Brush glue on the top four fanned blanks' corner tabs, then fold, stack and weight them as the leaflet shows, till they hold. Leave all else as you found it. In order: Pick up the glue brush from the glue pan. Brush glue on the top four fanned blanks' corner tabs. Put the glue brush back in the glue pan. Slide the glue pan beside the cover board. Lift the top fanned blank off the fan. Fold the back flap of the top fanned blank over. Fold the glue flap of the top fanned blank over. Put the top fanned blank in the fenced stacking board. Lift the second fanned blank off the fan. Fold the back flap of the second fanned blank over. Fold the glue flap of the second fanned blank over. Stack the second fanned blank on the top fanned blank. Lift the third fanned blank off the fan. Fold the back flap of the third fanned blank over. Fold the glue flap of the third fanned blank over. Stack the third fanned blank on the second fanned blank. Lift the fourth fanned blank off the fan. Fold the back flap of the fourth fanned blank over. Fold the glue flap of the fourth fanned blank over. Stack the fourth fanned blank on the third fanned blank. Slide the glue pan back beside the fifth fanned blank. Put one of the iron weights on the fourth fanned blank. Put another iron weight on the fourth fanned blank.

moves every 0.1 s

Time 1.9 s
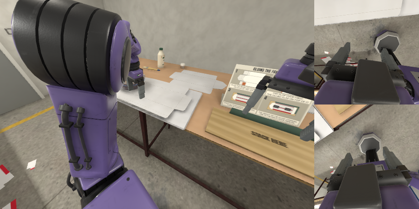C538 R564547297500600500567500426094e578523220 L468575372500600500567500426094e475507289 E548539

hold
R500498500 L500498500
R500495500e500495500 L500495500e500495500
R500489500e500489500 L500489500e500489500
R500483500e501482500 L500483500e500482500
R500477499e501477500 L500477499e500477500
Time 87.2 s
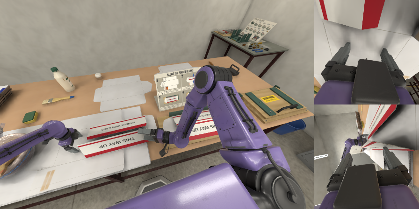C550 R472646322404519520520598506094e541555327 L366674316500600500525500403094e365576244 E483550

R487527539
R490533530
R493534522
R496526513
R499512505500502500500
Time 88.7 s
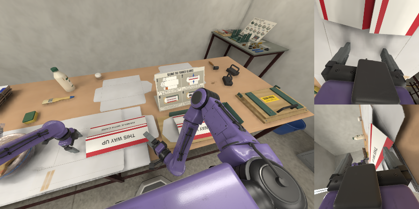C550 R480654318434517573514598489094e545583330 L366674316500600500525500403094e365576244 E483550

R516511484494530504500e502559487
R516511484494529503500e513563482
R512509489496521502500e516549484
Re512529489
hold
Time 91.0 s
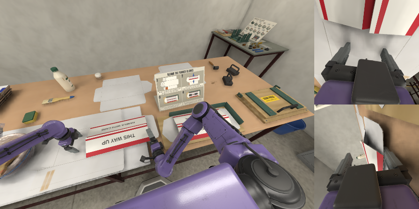C550 R481664328459520589505598480094e551601326 L366674316500600500525500403094e365575244 E483550

R491484499
R477484496
R463489493
R451495490
R445497488
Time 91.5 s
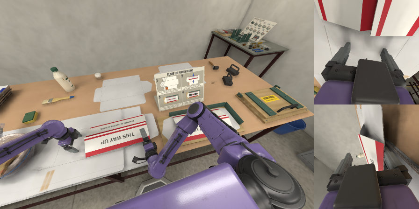C550 R470659326460520589506598480094e544601325 L366673316501600500525500403093e365575244 E483550

R444498488
R445499488
R445499488
R448500488 L499508498
R461499492 L498493498
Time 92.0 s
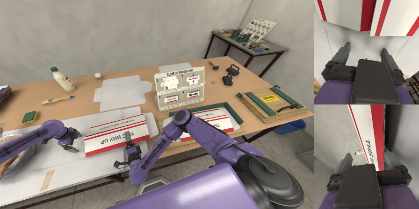C550 R449659320460521589506598480094e528606319 L366673316501600499525499403093e365575244 E483550

R478500496500499501460 L495477497
R493500499500500501460 L483469495
R501500499499500500460 L472467493
R503500499498500500460 L460477489
R501501500496500499470 L451484487
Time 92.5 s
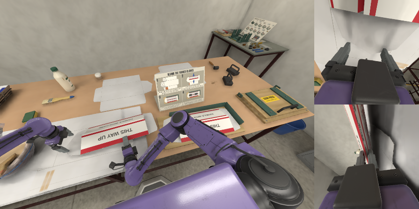C550 R446659320460521589505598479010e525607317 L357663313500600500525500403094e364572238 E483550

R500502500495500499500 L446489487
R499503500494500498500 L444490487
R501503499495500499497 L445490486e498505494
R501502499495500499497 L446489486
L447489485
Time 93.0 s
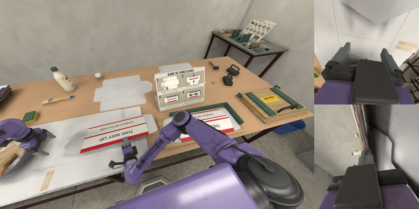C550 R446660319460528587507596472004e527607317 L334659307501600500525500403094e363573234 E483550

R500500500498500500497 L449490487
L463493491
hold
hold
R501499500
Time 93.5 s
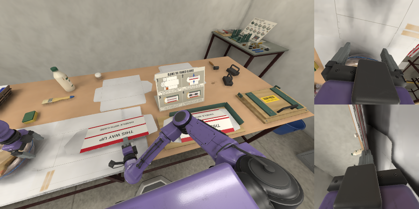C550 R446660319460529587507595471002e528607318 L323656304500600500525500403094e364574236 E483550

R501498500
R500498500
hold
hold
hold
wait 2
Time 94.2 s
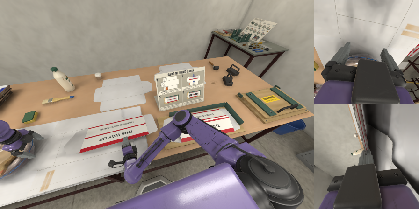C550 R446659319460530587507595471002e528607318 L323656304500600500525500403094e364574236 E483550

hold
R502499499
hold
hold
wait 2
R503492502506500501500
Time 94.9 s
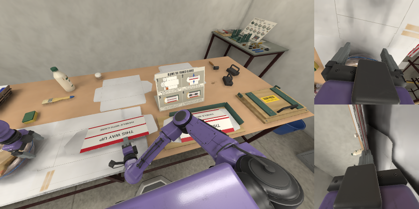C550 R447659319460530587507595471002e528607318 L323656304500600500525500403094e364574236 E483550

R506485505511500503500
R514481508515500504500
R524482511514500504500
R542487514510501502500
R558492517e531481518
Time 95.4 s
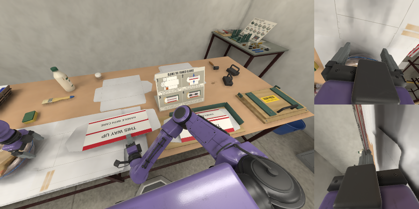C550 R452653322459515590504599485002e529601321 L323656304500600500525500403094e364574236 E483550

R570496519503502501500e543480520
R576498520e549480518
R578499520502502501500e550478515
R578499520501503500500e552478511
R578499520501503500500
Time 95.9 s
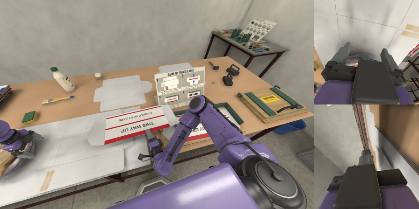C550 R480652329460511591503599489002e548592328 L323656304500600500525500403094e364574236 E483550

R578498519501503500500
R578499516
R577499513501502500500
R576499509501502500500
R575499505
